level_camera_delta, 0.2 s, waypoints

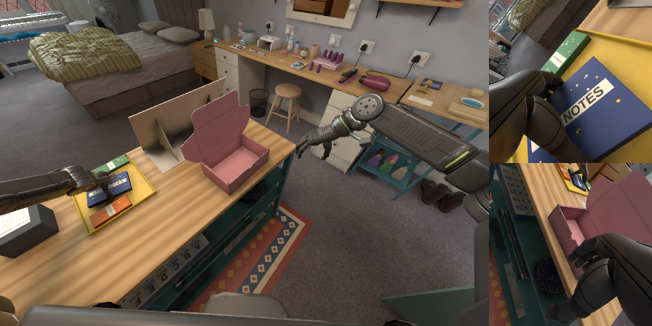R 217 427 398, 0 100 0, -99 0 15, 64, tips 13 1 104, 18 78 105, 4 78 105, -10 79 102, -23 79 90. L -535 591 386, 0 100 0, 54 0 -84, 81, tips 13 19 98, 18 -97 99, 3 -100 99, -11 -96 99, -24 -92 83. Base. Camera 1400, -1 76 65, 100 1 0

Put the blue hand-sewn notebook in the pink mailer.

R500500500500500500501t500500500i500500500m500500500r500500500l500500500 L512467499500500500499t499495502i500505503m500504502r500504502l500500500 B500500500
